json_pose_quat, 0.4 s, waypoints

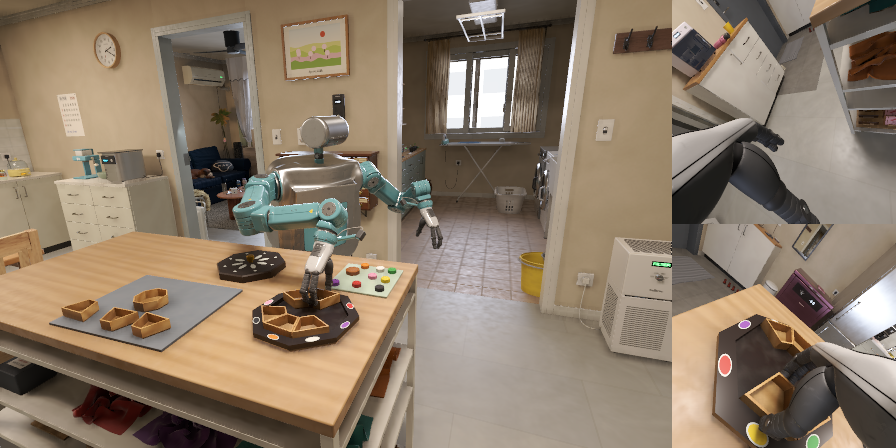R 664 -278 886, -1 1 -100, 50 -87 -1, 54, tips 16 11 125, 21 80 125, 4 81 125. L 333 387 815, -19 0 -98, -98 0 19, 96, tips 15 12 123, 21 -106 124, 4 -106 125. Base. Camera 1467 -647 1337, -85 45 -28, 48 88 -4
{"right": {"position": [0.664, -0.278, 0.886], "rotation": [0.004, -0.966, -0.257, 0.002], "gripper": 0.054, "thumb": [0.016, 0.011, 0.125], "index": [0.021, 0.080, 0.125], "middle": [0.004, 0.081, 0.125]}, "left": {"position": [0.333, 0.387, 0.815], "rotation": [0.068, 0.704, -0.704, -0.067], "gripper": 0.096, "thumb": [0.015, 0.012, 0.123], "index": [0.021, -0.106, 0.124], "middle": [0.004, -0.106, 0.125]}, "base": [0.000, 0.000, 0.000]}

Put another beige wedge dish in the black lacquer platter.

{"right": {"rotation": [0.004, -0.966, -0.257, 0.003], "gripper": 0.060, "thumb": [0.015, 0.008, 0.125], "index": [0.021, 0.084, 0.125], "middle": [0.004, 0.084, 0.125]}, "left": {"position": [0.332, 0.387, 0.815]}}
